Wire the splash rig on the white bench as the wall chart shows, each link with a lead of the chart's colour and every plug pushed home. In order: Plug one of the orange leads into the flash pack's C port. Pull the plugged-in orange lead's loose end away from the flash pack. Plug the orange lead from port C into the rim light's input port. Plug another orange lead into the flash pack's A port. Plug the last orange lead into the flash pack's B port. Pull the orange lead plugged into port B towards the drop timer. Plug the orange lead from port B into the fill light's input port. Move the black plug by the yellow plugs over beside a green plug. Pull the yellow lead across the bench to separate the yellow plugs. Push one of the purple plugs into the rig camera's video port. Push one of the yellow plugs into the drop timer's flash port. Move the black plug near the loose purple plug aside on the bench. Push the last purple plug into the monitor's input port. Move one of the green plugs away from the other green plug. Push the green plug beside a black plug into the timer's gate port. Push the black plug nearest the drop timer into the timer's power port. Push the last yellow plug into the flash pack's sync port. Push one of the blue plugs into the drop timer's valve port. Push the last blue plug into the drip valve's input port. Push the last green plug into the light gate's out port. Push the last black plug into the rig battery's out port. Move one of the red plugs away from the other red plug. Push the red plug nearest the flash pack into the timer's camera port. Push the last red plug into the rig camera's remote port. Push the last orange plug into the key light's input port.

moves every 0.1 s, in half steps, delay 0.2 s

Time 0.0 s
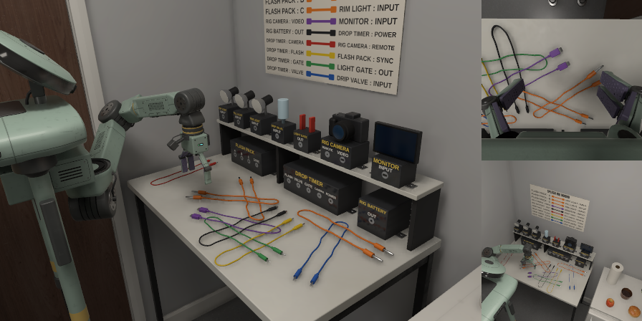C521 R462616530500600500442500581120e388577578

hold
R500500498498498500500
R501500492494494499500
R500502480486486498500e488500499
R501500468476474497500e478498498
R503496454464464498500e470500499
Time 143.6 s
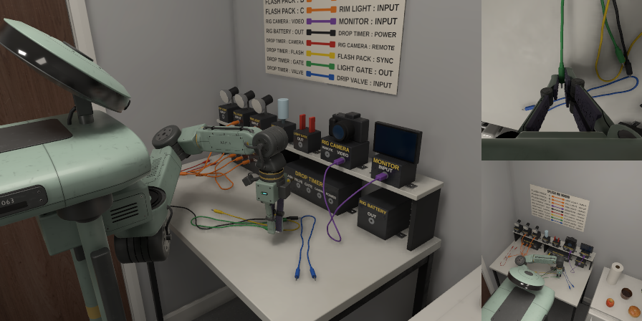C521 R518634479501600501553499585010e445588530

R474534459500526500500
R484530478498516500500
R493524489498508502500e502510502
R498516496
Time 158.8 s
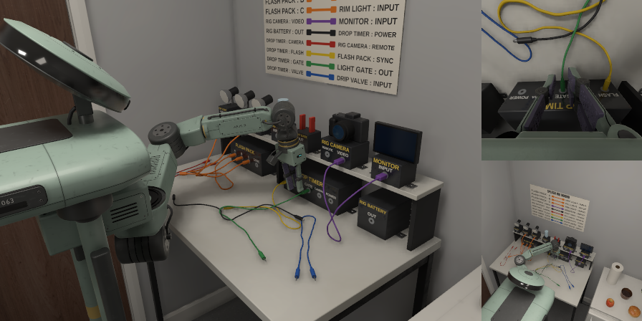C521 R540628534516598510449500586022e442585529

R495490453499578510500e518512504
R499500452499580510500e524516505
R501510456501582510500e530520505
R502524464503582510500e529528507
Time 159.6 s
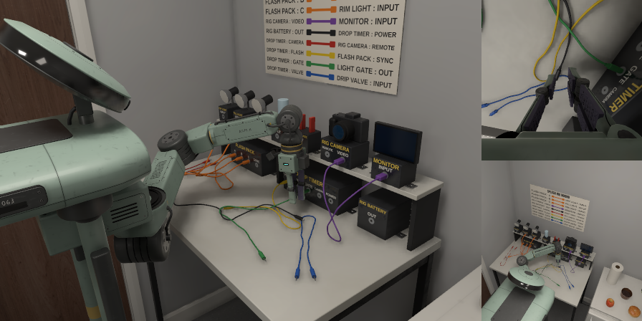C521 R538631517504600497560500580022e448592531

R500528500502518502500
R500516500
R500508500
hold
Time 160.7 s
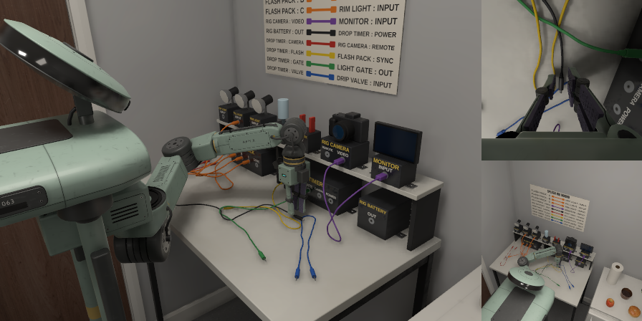C521 R538639517501600498578500563022e450598532

R502516502491506491500
R504514500
R506510503
R508504505
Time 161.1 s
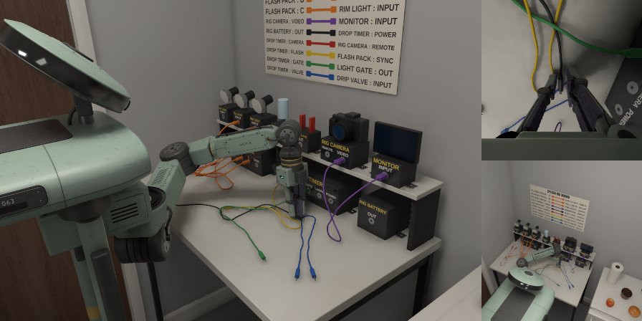C521 R538641517507599492580499560018e447603534

R507500507
R506500505
R504502502
R502504500
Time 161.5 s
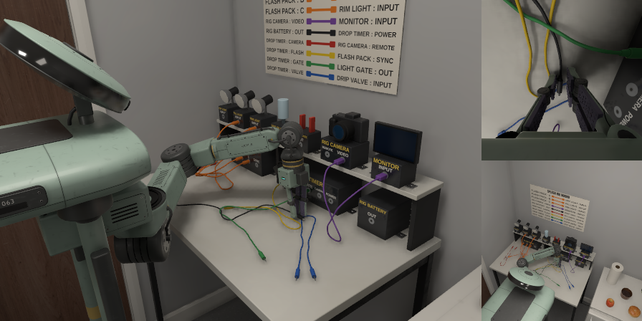C521 R540643518507599492580499560018e449604534

hold
hold
hold
R498500500500500500482
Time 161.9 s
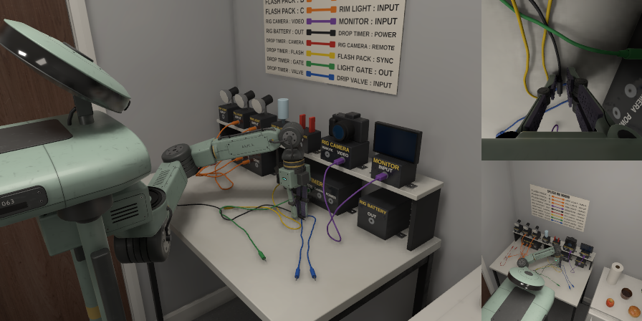C521 R540643518507599492580500560018e449604534

hold
R498500498
hold
hold
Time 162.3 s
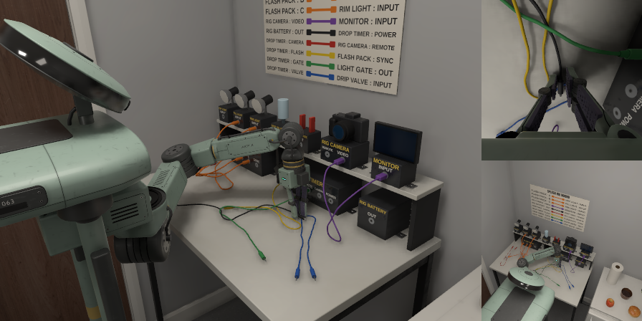C521 R540643518507599492580499560012e449604534

hold
hold
hold
R500486498498500504500e508484497
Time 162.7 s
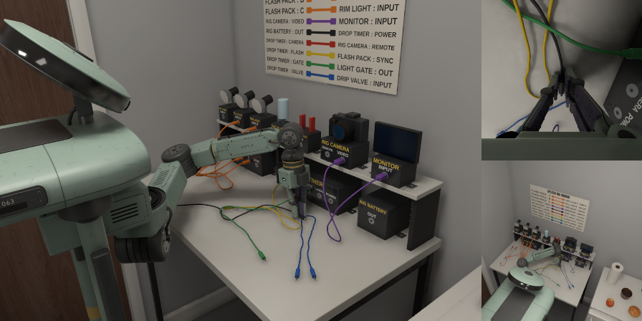C521 R540643518507599492580499560010e449604534

R500474496495498506500
R503468492495490508500
R507470491495476508500
R509472491495454506500
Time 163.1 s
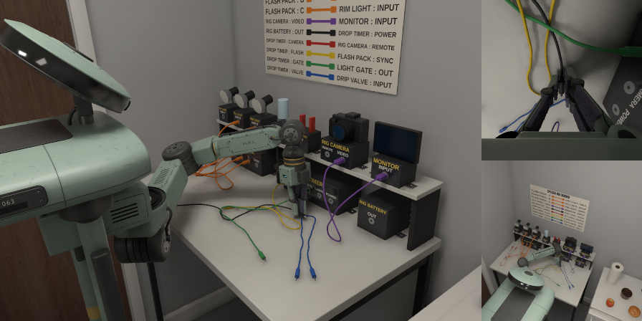C521 R540640517504599490580502560009e450601533

R513476487493434505500e503474494
R520482484493420505500e505468492
R524488482494418503500e503476494
R528492485494418501500e503478494
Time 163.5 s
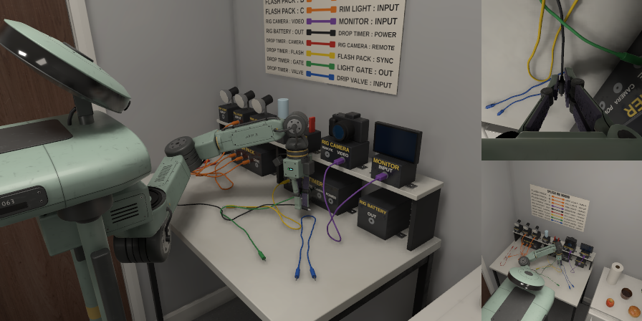C521 R542634515504599487556509583009e453596532

R529494491494418499500e503474492
R530496499496418500500e503474492
R529500507498420500500e507474491
R529504513500430500500
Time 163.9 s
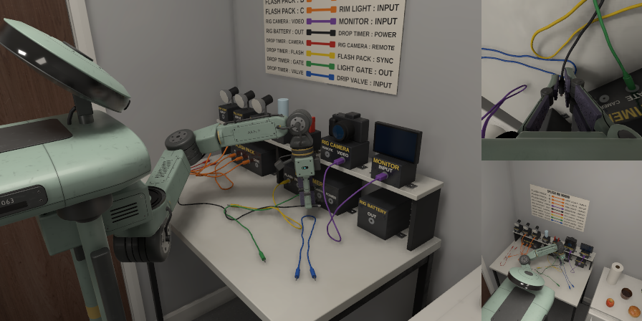C521 R548632512510599487496513599009e454591530

R529506515500444500500
R523510515500468500500
R517512512500488498500
R511508507
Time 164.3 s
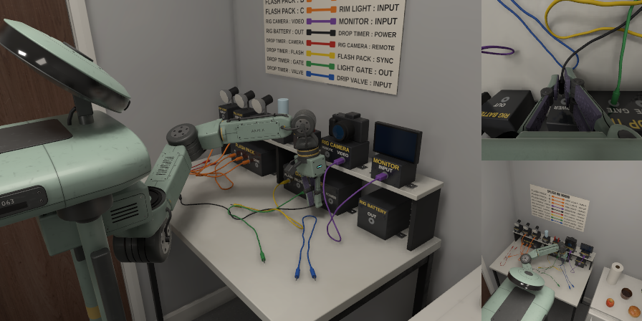C521 R554633514515599493447514584009e456586528

R506504505
hold
hold
hold
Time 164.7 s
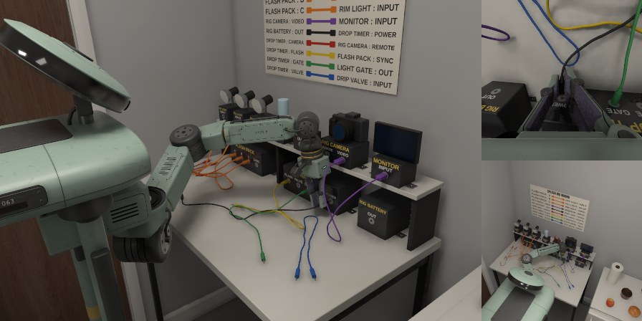C521 R557635516516599494443514581009e458587528

R502500500500498500500
R504500502502494500500
R508500505502494498500
R509502507505496494500
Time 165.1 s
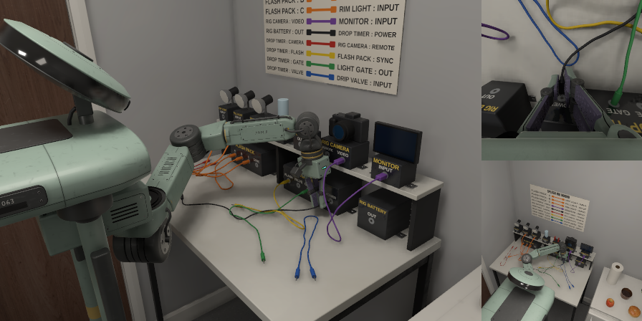C521 R557635516516599494442514580009e458587528

R509502507505498492500
hold
hold
hold
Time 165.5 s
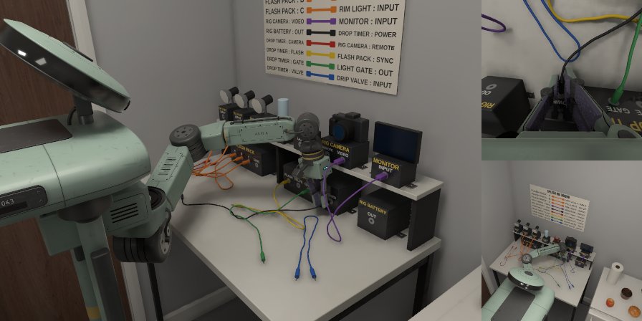C521 R558635517519598497440514579009e458587528

R508500505505498492500e492490499
R511500507509498489500
R513498509
R515496512503500494500
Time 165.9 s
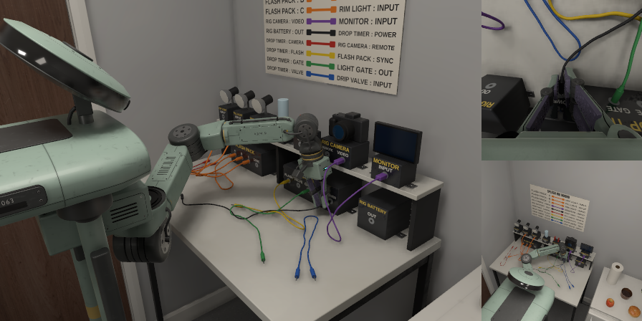C521 R559635518521598499440514579009e457586528

R515496512
R509496507
R504496502
R498496500502500496500
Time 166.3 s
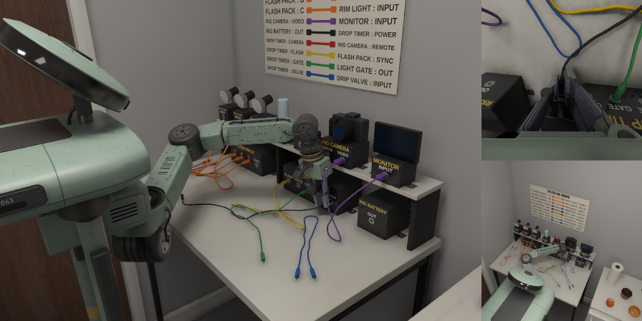C521 R560635518522598500440514579009e457586528

hold
R498496500
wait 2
R500500500
hold
